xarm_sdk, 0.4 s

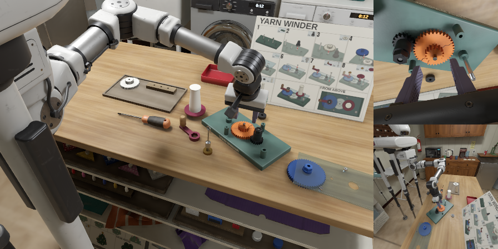R 656 -345 908, 34 0 -94, 1 100 1, 46. Base. Camera -59 -451 1470, 71 29 -64, 38 -93 -1
arm.set_servo_cartesian([656.0, -345.5, 908.2, 179.7, 20.0, 179.6])
arm.set_gripper_position(352)
base.move(0.0, 0.0, 0.0)

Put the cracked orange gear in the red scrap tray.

arm.set_servo_cartesian([656.6, -345.8, 892.3, 179.6, 19.9, 180.1])
arm.set_gripper_position(322)
base.move(0.0, -0.1, 0.0)
